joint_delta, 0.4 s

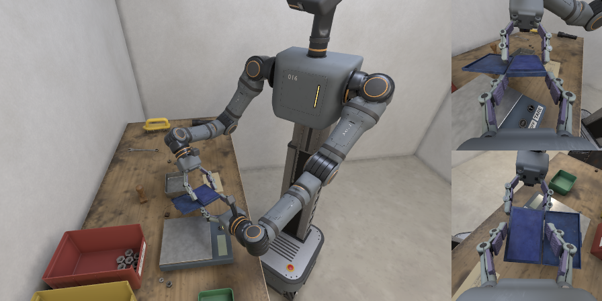R joints 12 23 99 73 -89 -69, 519 -152 132, 20 77 -61, 98 -20 7, 76. L joints 38 -11 46 67 -96 84, 531 -98 116, -26 -94 -23, -97 26 3, 74. Torso joints 825. Camera 935 306 766, -62 -52 -59, -63 78 -3

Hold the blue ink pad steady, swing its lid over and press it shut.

R501500498501499499510 L500500500500500500484
